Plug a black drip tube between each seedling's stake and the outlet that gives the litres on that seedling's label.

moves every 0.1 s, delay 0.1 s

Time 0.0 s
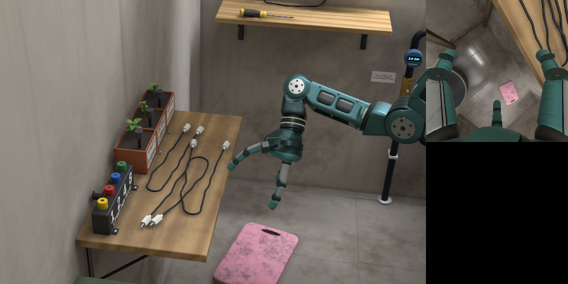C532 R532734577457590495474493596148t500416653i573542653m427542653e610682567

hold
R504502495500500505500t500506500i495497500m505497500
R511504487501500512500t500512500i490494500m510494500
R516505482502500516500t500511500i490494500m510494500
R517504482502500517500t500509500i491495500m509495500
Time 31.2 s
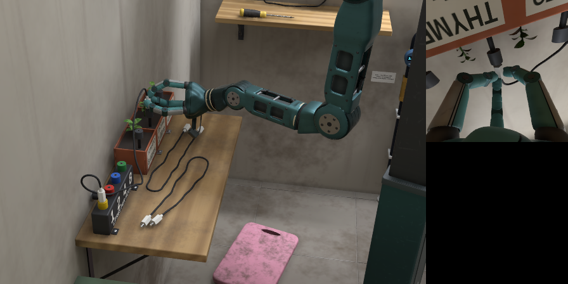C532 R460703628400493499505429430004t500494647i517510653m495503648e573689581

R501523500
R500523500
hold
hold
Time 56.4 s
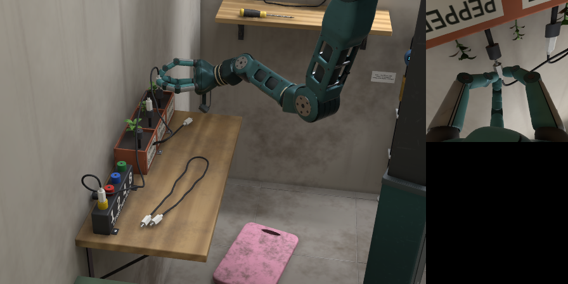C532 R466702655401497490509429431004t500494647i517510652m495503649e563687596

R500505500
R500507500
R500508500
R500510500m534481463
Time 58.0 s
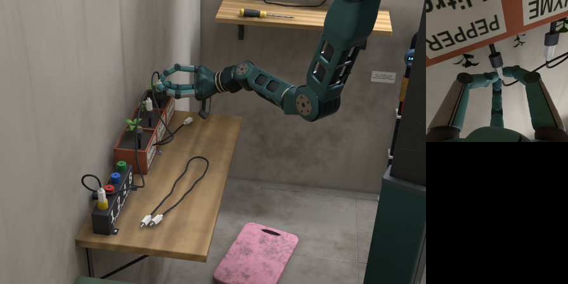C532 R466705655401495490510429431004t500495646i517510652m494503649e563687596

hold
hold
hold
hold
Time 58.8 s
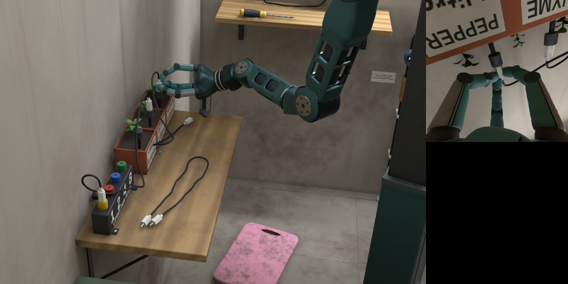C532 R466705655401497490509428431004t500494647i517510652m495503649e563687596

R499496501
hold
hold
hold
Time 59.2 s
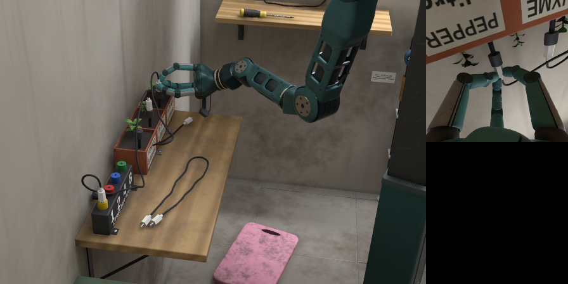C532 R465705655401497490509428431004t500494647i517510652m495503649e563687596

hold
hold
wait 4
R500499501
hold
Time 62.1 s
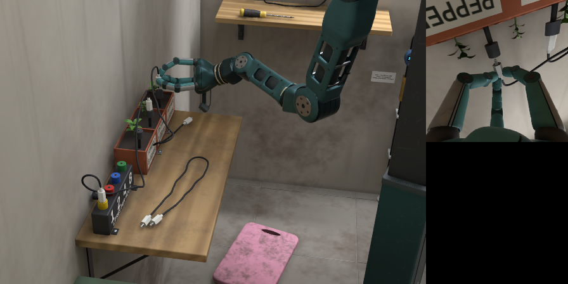C532 R465701655400498490508428432004t500494647i517510653m494503649e563687596

R500503500500500499500
R500504500
R500505500
R500506500
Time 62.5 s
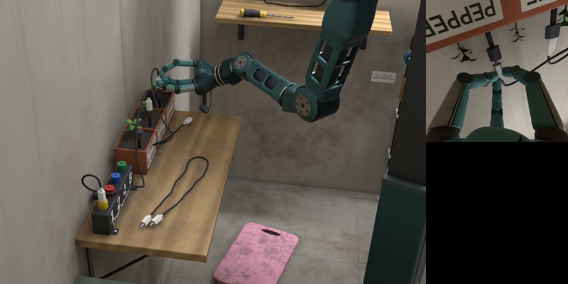C532 R465703655400499490508427432004t500494647i517510652m494503649e563687596

R501507500
R500510500t500517488i462478468m528484473
R499513501t500520485i459476463m531482468
R499515500t500523481i456474457m534480462
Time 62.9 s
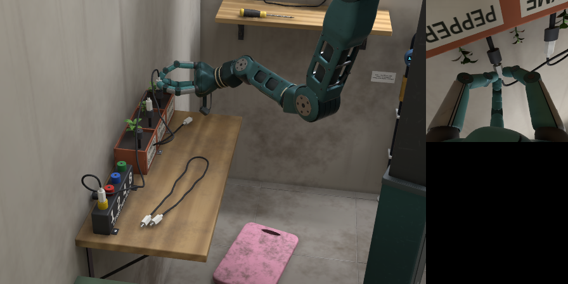C532 R466704655401497490509428432004t500494647i517510652m494503649e563686596

R499517500t500523482m534480463
R499520500
R499522500
hold
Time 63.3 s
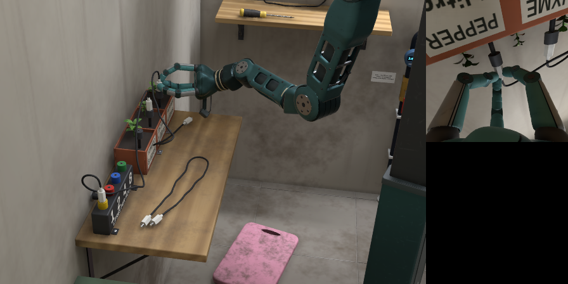C532 R466706655401496491510428432004t500495647i517510652m494503649e563686597

R499518500
hold
R499517500
R499510500
R499502500
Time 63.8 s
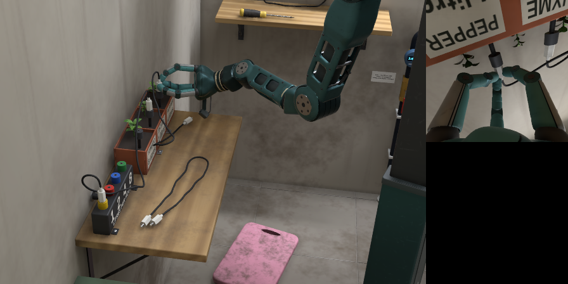C532 R466705655401496491509428432004t500494647i517510652m494503649e563686596

R499501501
R499501501
hold
hold
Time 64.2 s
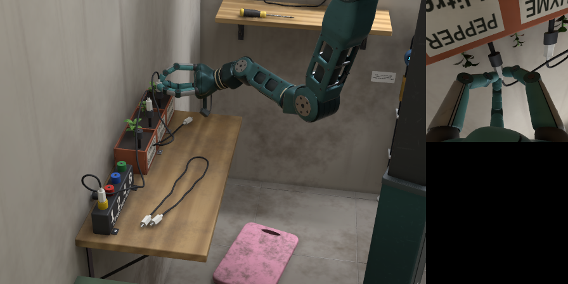C532 R466705655400499490508427432004t500494647i517510652m495503649e563687596

hold
R499500501
R499498501
R499497501
R499496501
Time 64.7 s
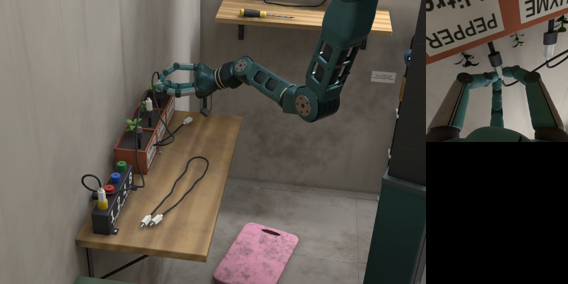C532 R466705655400499490507427432004t500494647i517510652m495503649e563687596

R500496501
R500496501
hold
hold
hold
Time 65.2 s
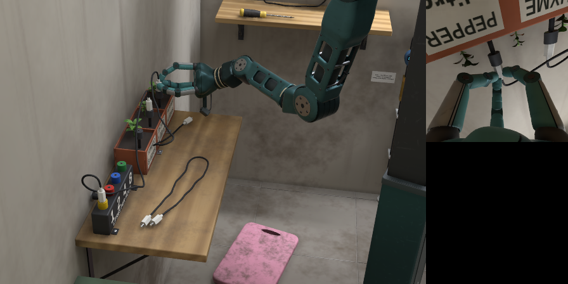C532 R466705655400499490507427432004t500494647i517510652m495503649e563687596

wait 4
R500499501
hold
hold
hold
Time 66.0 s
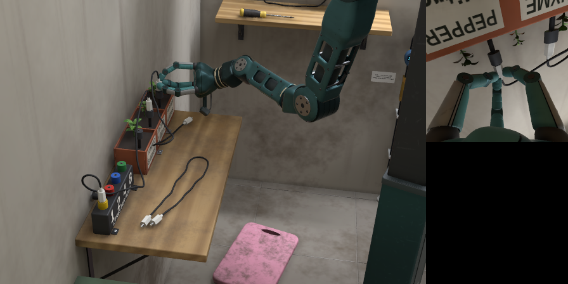C532 R466705655400499490507427432004t500494647i517510652m495503649e563687596

hold
hold
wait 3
R500503500
R500506500
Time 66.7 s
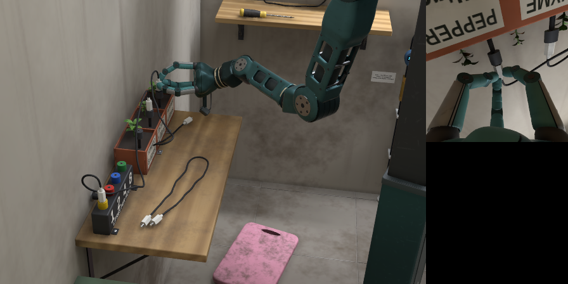C532 R466704655400499490508427432004t500494647i517510652m495503649e563687596

R500509500
R500512500
R500514500
R500517500
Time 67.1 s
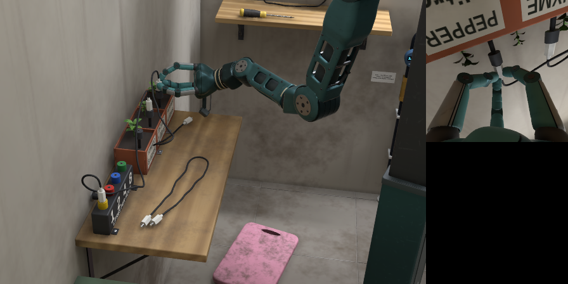C532 R466705655401497491509428431004t500495647i517510652m494503649e563686596

R499519500
R499520500
hold
R499520500
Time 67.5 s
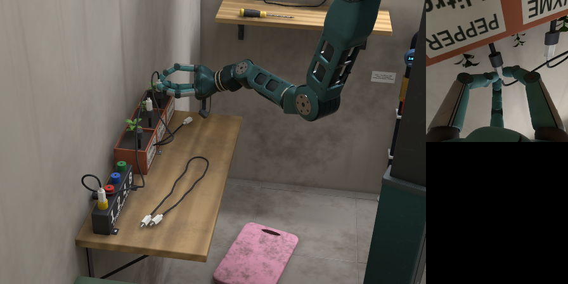C532 R466705655401495491510428431004t500495647i517510652m494503649e562686597

hold
R499519500
R499511500
R500503500
R499501500
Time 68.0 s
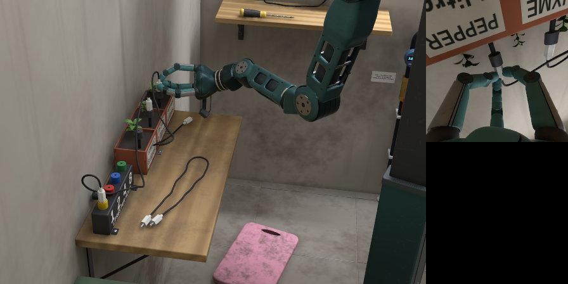C532 R466705655401497490509427432004t500494647i517510652m495503649e563687596

hold
hold
hold
hold
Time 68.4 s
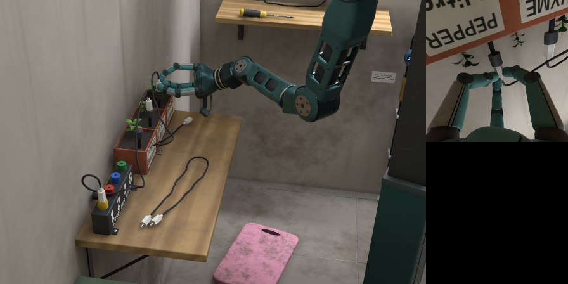C532 R466705655400499490508427432004t500494647i517510652m495503649e563687596

hold
R500500501
R500498501
hold
R500497501
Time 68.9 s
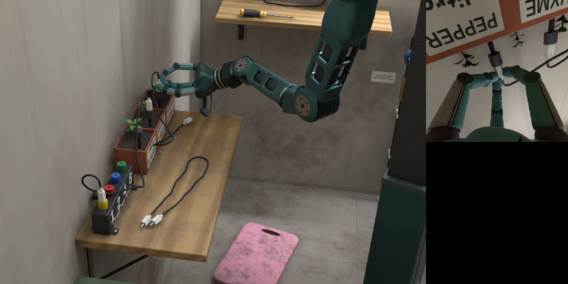C532 R466705655400499490507427432004t500494647i517510652m495503649e563687596

hold
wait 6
R499498501t500512492i474485483m520489484
R499499501t500501500i499500500m501500500
Rt500499500i501500500m499500500
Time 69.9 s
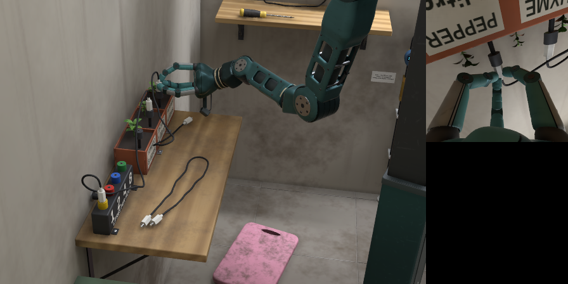C532 R466705655400499490507427432004t500494647i517510653m494503649e563687596

Rt500498500m499501500
Rt500498499i501500499m499501499
R499502500t500498500i501500499m499501499
Rt500491502i504502499m490506501
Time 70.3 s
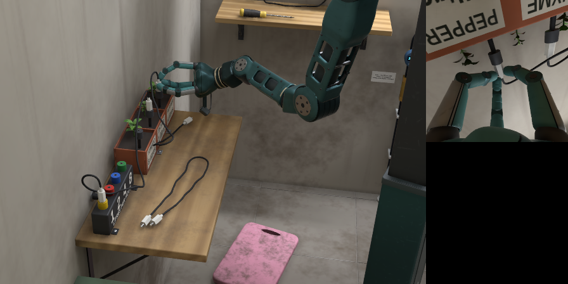C532 R465705655400499490508428431010t500491647i520511653m492505650e563686596

Rt500488504i504503500m489506502
Rt500488504i504502500m490506503
Ri501500500m494503502
Rt500496502i498499500
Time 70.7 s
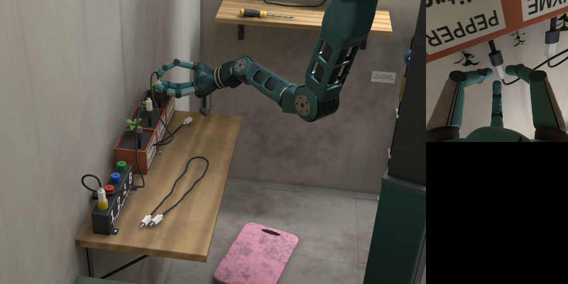C532 R465705655400499490508428432030t500479651i524514652m482511652e563687596

Rm498501500
R501500500t500498501i498499500
R506497501
R512493502500500499500
R522487502502499496500
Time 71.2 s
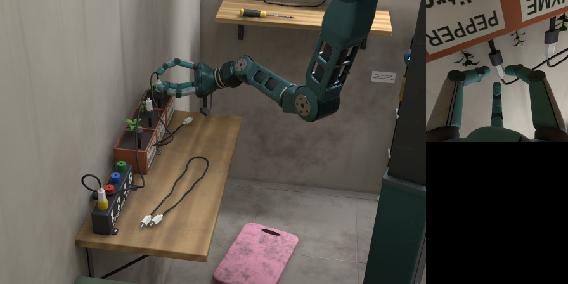C532 R467704656400499490507427432032t500476653i522512652m479512652e564687595

R530483501505498493500
R529482500507497489500
R523484499508496486500
R517486500508496485500
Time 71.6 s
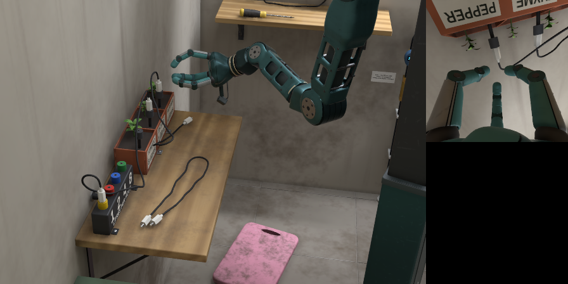C532 R479697656402513488500433426032t500476653i521512652m479512652e568688593

R514488500509496485500
R512490499509496485500
R510491498509496485500
R507493497508496485500
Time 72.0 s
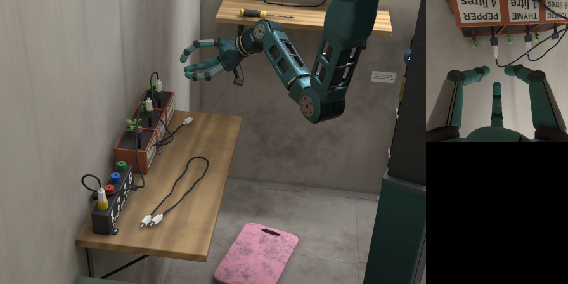C532 R485693656408537486490444418032t500476653i521512652m479512652e566687596

R505495497508496485500
R502498498509496485500
R500499498509496485500
R499502498508496485500
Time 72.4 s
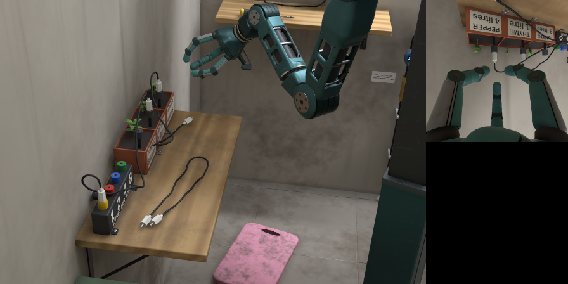C532 R488692655420558487484459410032t500476653i521512652m479512652e561685599

R497504499509496485500
R496507499509496485500
R495509498508496485500
R494512498508497485500
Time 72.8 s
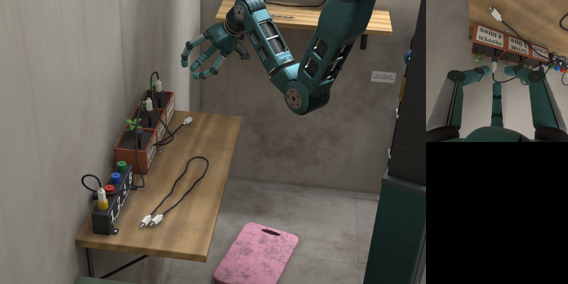C532 R487695654436576492482475405032t500476653i521512652m479512652e556684601

R493515499509497485500
R493519499509496485500
R493522500509496485500
R493526500509496485500
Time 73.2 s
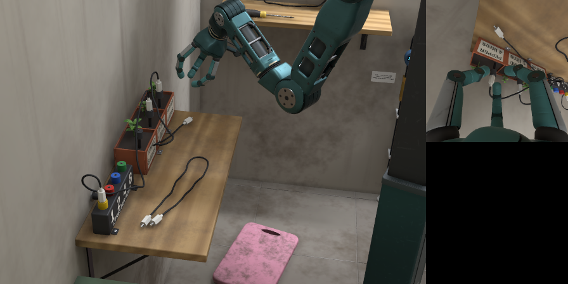C532 R484703654455589500484492402032t500476653i521512652m479512652e551683600

R494529500509496485500
R494533500509497485500
R495534499508497486500
R497530499507497488500
